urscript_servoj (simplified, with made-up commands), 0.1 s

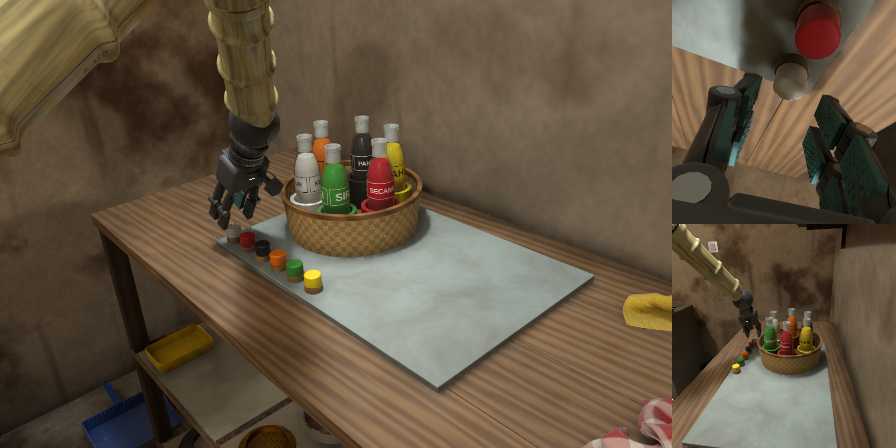R joints 123 -1 33 93 4 -24 -74, 751 187 81, 2 49 -87, -100 2 0, 48. Torso joints 589. Camera 141 -732 581, 62 64 -45, 69 -72 -6
servoj([2.1541, -0.0258, 0.5730, 1.6225, 0.0673, -0.4194, -1.2921])
rq_move(145)
set_torso([0.589])

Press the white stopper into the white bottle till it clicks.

servoj([2.1340, -0.0379, 0.5735, 1.6109, 0.0656, -0.4080, -1.2906])
